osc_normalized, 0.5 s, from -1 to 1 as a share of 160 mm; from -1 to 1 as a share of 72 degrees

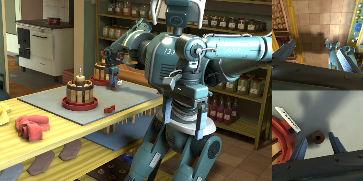R -139 -689 852, -17 3 -99, 17 99 0, 57. L 410 430 1100, 0 0 -100, 0 -100 0, 110. Base. Camera 1024 998 1446, -60 -75 -29, -79 61 6

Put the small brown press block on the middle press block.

[0.001, 0.000, -0.103, 0.000, 0.000, 0.000, -0.04, 0.000, 0.000, 0.000, 0.000, 0.000, 0.000, -1.00, 0.000, 0.000, 0.000]
